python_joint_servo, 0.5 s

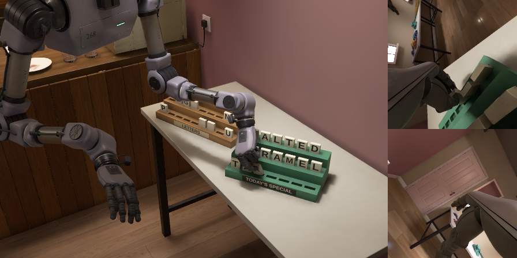R joints -22 16 126 145 50 -150, 422 -326 214, 38 -48 -79, 86 -13 49, 96, tips 15 -12 123, 26 105 124, 5 106 125, -16 106 122, -40 102 103. L joints 4 0 90 26 -67 -101, 496 219 76, 48 22 -85, -10 98 20, 8, tips 15 -34 124, 21 -57 125, 5 -57 125, -12 -43 56, -28 -40 51. Torso joints 645. Base. Camera 1084 -852 965, -53 67 -52, 80 60 -4
right.servo_j([-0.385, 0.275, 2.198, 2.523, 0.870, -2.615])
right.gripper.move(0.096)
right.move_thumb(0.015, -0.012, 0.123)
right.move_index(0.026, 0.105, 0.124)
right.move_middle(0.005, 0.106, 0.125)
right.move_ring(-0.016, 0.106, 0.122)
right.move_little(-0.040, 0.102, 0.103)
left.servo_j([0.069, -0.005, 1.569, 0.455, -1.175, -1.768])
left.gripper.move(0.008)
left.move_thumb(0.015, -0.034, 0.124)
left.move_index(0.021, -0.057, 0.125)
left.move_middle(0.005, -0.057, 0.125)
left.move_ring(-0.012, -0.043, 0.056)
left.move_little(-0.028, -0.040, 0.051)
torso.move(0.645)
base.move(0.000, 0.000, 0.000)

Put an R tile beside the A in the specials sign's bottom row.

right.servo_j([-0.386, 0.277, 2.198, 2.523, 0.871, -2.614])
left.servo_j([0.175, 0.127, 1.409, 0.771, -1.244, -1.699])
left.gripper.move(0.000)
left.move_thumb(0.016, -0.044, 0.121)
left.move_index(0.021, -0.052, 0.124)
left.move_middle(0.005, -0.053, 0.123)
